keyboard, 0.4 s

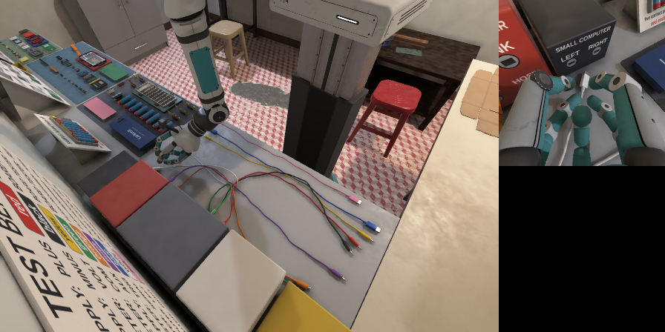R -306 619 499, -75 60 -28, 24 65 72, 28, tips 0 -29 146, 28 -9 147, 9 13 146, 12 -17 93, -8 -2 147. Base. Camera 669, -2 80 60, 100 3 0

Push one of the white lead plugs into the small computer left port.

> a16 f16 s10 k1 e10 j1
